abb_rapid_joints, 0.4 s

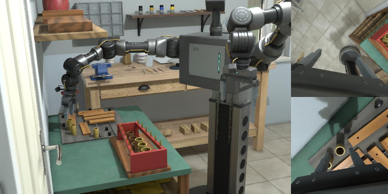R joints 96 49 -125 55 -64 13 -22, 584 -607 98, 8 -12 -99, -86 -52 0, 59. L joints -38 140 43 100 -76 35 138, 499 389 364, 0 0 -100, 0 -100 0, 110. Torso joints 723. Base. Camera 1559 967 740, -68 -67 -29, -70 72 -3
T_ROB_R: MoveAbsJ [96.4,48.8,-124.9,54.7,-63.7,12.8,-21.5], vmax, fine, tool0;
T_ROB_R: g_MoveTo 59.4;
T_ROB_L: MoveAbsJ [-37.5,139.8,43.0,100.3,-75.6,35.4,138.3], vmax, fine, tool0;
T_ROB_L: g_MoveTo 110.0;
Set_torso [723.1];
Set_base [0.0,0.0,0.0];

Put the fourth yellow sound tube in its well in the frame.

T_ROB_R: MoveAbsJ [91.4,47.8,-124.2,52.3,-59.9,12.8,-21.2], vmax, fine, tool0;
T_ROB_L: MoveAbsJ [-37.5,139.8,43.0,100.3,-75.6,35.4,138.4], vmax, fine, tool0;
Set_base [-0.1,0.0,0.0];
